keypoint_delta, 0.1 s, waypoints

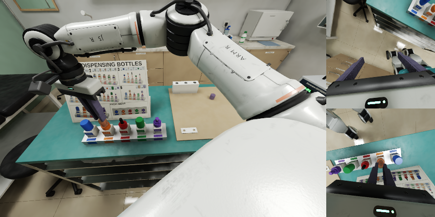R -250 331 274, 0 100 0, -96 0 27, 18. L -404 231 -52, 0 100 0, 81 0 59, 128. Base. Head -36 46. Camera 481, 0 72 69, 100 0 0

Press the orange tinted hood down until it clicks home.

R500500500495500502505500499 L501500501 B500500500 E501500
